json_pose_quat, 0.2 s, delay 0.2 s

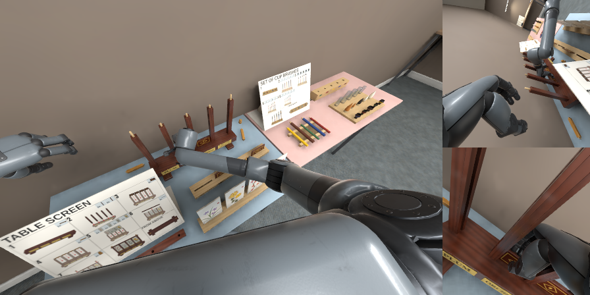R 578 96 102, 2 4 -100, 95 32 3, 20, tips 16 29 124, 25 65 125, 6 65 124, -13 41 65. L 398 353 399, 56 10 -82, -49 84 -23, 44, tips 16 -16 123, 26 -77 125, 6 -77 125, -13 -41 67. Base. Head -12 55. Camera 121 -15 721, 56 -12 -82, -21 -98 0
{"right": {"position": [0.578, 0.096, 0.102], "rotation": [0.001, -0.582, -0.813, -0.022], "gripper": 0.020, "thumb": [0.016, 0.029, 0.124], "index": [0.025, 0.065, 0.125], "middle": [0.006, 0.065, 0.124], "ring": [-0.013, 0.041, 0.065]}, "left": {"position": [0.398, 0.353, 0.399], "rotation": [0.296, -0.282, 0.912, -0.035], "gripper": 0.044, "thumb": [0.016, -0.016, 0.123], "index": [0.026, -0.077, 0.125], "middle": [0.006, -0.077, 0.125], "ring": [-0.013, -0.041, 0.067]}, "base": [0.000, 0.000, 0.000], "head": [-0.208, 0.960]}

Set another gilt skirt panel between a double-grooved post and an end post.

{"right": {"position": [0.552, 0.085, 0.132], "gripper": 0.025, "thumb": [0.016, 0.025, 0.124], "index": [0.025, 0.068, 0.125], "middle": [0.006, 0.069, 0.124], "ring": [-0.013, 0.040, 0.066]}, "left": {"gripper": 0.045, "thumb": [0.016, -0.017, 0.123], "index": [0.027, -0.077, 0.125], "ring": [-0.013, -0.040, 0.067]}}
